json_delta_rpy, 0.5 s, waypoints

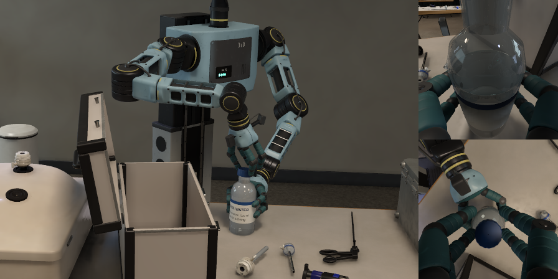R 455 -261 197, 3 33 -94, 100 -8 0, 28, tips 19 -22 131, 19 22 131, -19 25 132, -19 -25 132. L 454 -281 78, 37 -89 -27, -92 -39 0, 62, tips 19 37 131, 19 -41 131, -19 -42 131, -19 39 131. Camera 1713 -1667 824, -68 67 -28, 69 72 4

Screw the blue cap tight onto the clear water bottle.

{"right": {"position": {"x": -0.7, "y": -5.7, "z": -2.3}, "rotation": {"roll": 13.1, "pitch": -1.4, "yaw": 0.0}, "grip": 0.26, "thumb": {"thumb_x": 0.0, "thumb_y": -0.1, "thumb_z": 0.0}, "index": {"index_x": 0.0, "index_y": 0.1, "index_z": 0.5}, "middle": {"middle_x": 0.0, "middle_y": -40.0, "middle_z": -20.0}, "ring": {"ring_x": 0.0, "ring_y": 39.0, "ring_z": -20.0}}, "left": {"position": {"x": -0.1, "y": 1.0, "z": 0.3}, "rotation": {"roll": -0.4, "pitch": 0.0, "yaw": 0.0}, "grip": 0.42, "thumb": {"thumb_x": -0.2, "thumb_y": -34.1, "thumb_z": -11.0}, "index": {"index_x": 0.0, "index_y": 52.0, "index_z": -20.8}, "middle": {"middle_x": 0.0, "middle_y": 53.6, "middle_z": -20.0}, "ring": {"ring_x": 0.0, "ring_y": -51.6, "ring_z": -21.7}}}
